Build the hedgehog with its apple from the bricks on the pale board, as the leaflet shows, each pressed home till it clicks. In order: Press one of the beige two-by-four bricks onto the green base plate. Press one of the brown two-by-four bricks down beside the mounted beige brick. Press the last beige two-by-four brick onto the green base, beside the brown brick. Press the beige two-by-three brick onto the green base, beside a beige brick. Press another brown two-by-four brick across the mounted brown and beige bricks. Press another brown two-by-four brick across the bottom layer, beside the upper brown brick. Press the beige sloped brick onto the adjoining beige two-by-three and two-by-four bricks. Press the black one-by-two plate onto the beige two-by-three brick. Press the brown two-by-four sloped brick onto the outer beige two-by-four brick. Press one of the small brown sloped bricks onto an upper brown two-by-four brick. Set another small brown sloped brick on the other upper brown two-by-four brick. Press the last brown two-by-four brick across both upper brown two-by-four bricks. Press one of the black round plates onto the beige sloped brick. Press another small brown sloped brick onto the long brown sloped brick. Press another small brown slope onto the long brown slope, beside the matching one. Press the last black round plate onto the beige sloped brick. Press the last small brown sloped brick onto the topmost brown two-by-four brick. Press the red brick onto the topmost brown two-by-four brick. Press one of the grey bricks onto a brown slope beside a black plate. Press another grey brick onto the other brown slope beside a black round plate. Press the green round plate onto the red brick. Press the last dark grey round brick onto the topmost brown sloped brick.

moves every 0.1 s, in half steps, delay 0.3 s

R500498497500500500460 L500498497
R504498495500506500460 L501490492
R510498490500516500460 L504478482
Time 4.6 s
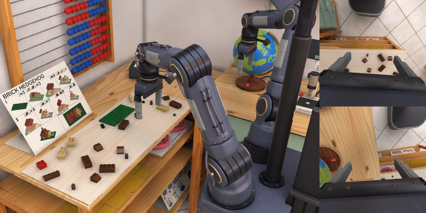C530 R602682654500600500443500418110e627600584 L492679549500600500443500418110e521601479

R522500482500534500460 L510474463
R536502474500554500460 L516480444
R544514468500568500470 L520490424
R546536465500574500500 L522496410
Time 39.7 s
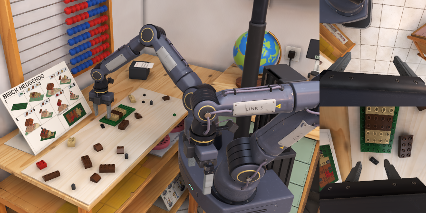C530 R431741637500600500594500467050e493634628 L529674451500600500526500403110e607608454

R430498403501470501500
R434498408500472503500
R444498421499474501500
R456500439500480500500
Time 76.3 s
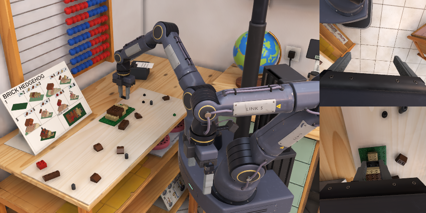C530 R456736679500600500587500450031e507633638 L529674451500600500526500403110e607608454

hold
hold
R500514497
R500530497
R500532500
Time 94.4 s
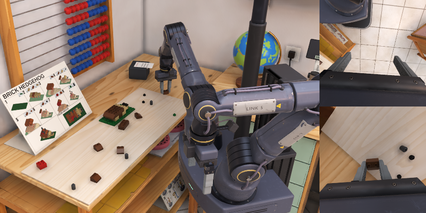C530 R509740707500600500407500463030e518635644 L529674451500600500526500403110e607608454

R397496432500540500500
R401498434500540500500
R400500435500540500500
R400500432499540501500
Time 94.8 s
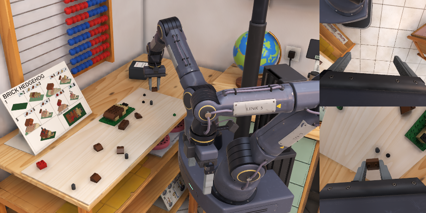C530 R492733696500600500401500485030e510628635 L529674451500600500526500403110e607608454

R397498432499540501500
R401498434500540500500
R408498438500538500500
R418498446500532500500
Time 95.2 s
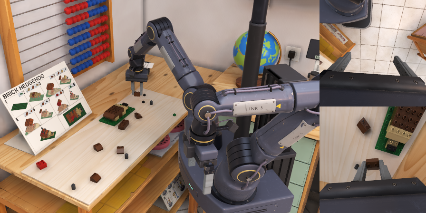C530 R470733682500600500401500515030e500627627 L529674451500600500526500403110e607608454

R440500460501524501500
R461504474501516501500
R482510487499508501500
R496516496
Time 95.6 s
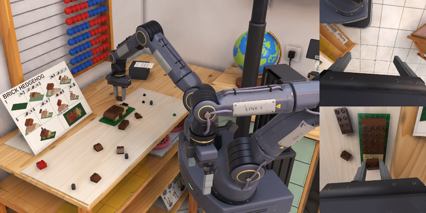C530 R449733669500600500409501541030e490629619 L529674451500600500526500403110e607608454

R501512499
hold
hold
hold
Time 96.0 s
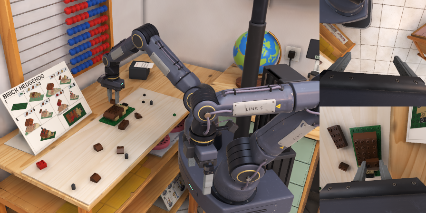C530 R444735665500600500412500548030e486631618 L529674451500600500526500403110e607608454

R503498500500502500500
R501502499
R500510500501500499500
R500514500
R501512499
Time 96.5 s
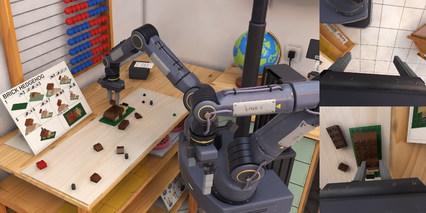C530 R444736665500600500413500549030e486631618 L529674451500600500526500403110e607608454

R501508499
R501506499
R501506499
R501506499
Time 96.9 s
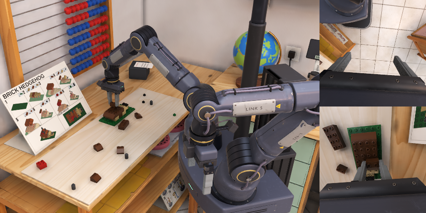C530 R443739665501600500413500549030e485633618 L529674451500600500526500403110e607608454

R503510500
R503516500
R503520500
hold
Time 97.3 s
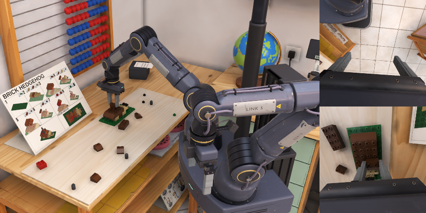C530 R443740665500600500413500549030e484634618 L529674450500600500526500403110e607608454

hold
R501508499
R501500499
R504496499
hold
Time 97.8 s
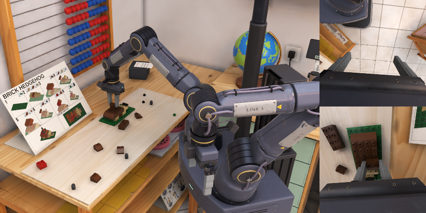C530 R443740665500600500413500549030e484634618 L529674450500600500526500403110e607608454

R503498500
R503502500
hold
R503498500
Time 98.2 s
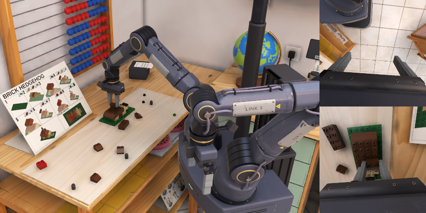C530 R444739665501600500413500549030e485633618 L529674451500600500526500403110e607608454

R501498501500498500500
R500498500
hold
R499498496
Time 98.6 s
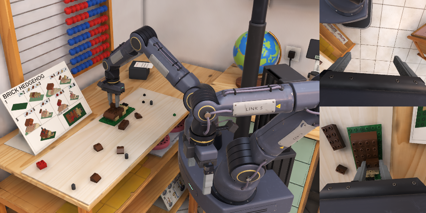C530 R444740665500600500413500549030e485633618 L529674451500600500526500403110e607608454

R502498496
hold
R504498499
R504498502
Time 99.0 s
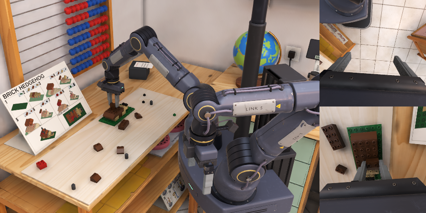C530 R443740665501600500412500548030e484634618 L529674451500600500526500403110e607608454

R503500500
hold
R501504499
R501510499
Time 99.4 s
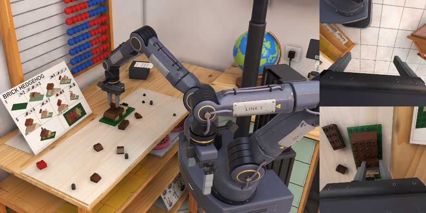C530 R444740665500600500412500548030e485633618 L529674451500600500526500403110e607608454

R501516499
R501522499
R501518499
hold
hold
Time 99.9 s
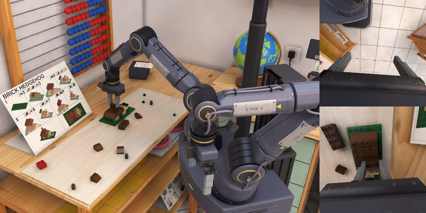C530 R444741665500600500412500548030e484634618 L529674450500600500526500403110e607608454

R501508499
R501500499500500500510
R501498499
hold
hold
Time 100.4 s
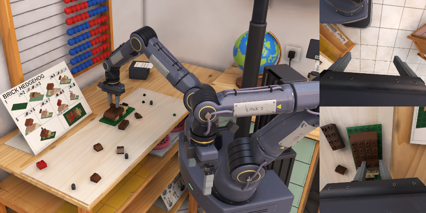C530 R444741665500600500412500548030e484634618 L529674450500600500526500403110e607608454

hold
hold
R501496499
R501484499
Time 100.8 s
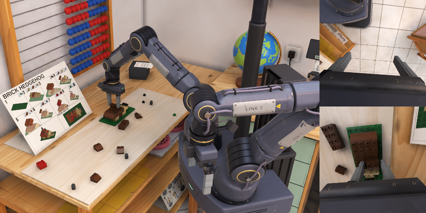C530 R444741665500600500412500548040e484634618 L529674451500600500526500403110e607608454

R503470500
R510460499500494500500
R518460496500484500480
R537474492500468500500
R557488487500452500500
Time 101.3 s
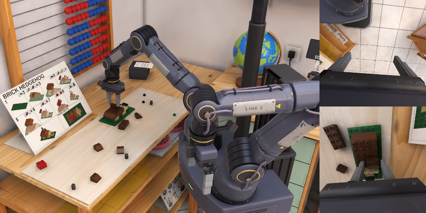C530 R444738665500600500412500548040e485632618 L529674451500600500526500403110e607608454

R575496483500434500500
R587500481499422499500
R585504482499424499500
R572512486500436500500
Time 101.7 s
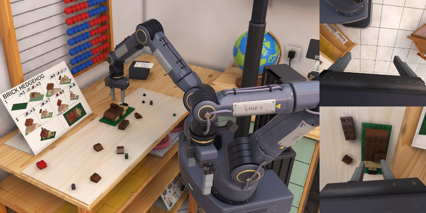C530 R451732663500600500404500527040e492625617 L529674451500600500526500403110e607608454

R555530489500450500500
R538544491500466500500e508512523
R520542495499484499500e498518521
R507530499500496500500
